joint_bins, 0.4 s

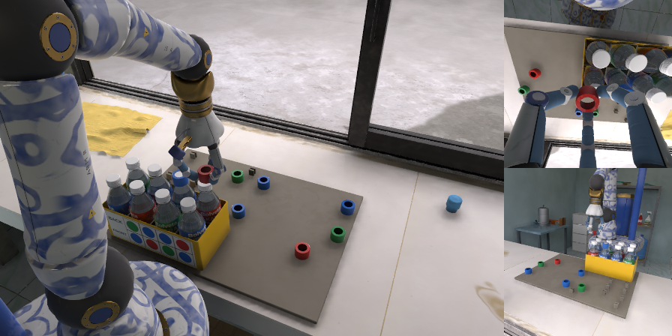R joints 17 1 39 122 -1 57 -60, 372 118 228, 0 -1 -100, 13 99 -1, 31, tips 0 -24 146, 20 11 146, -21 12 146. Torso joints 589. Base. Camera -18 -388 748, 56 54 -63, 67 -74 -3

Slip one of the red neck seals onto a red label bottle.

121 137 132 120 122 129 158 30 128 128 128 128 128 128 128 128 128 128 128 128 128
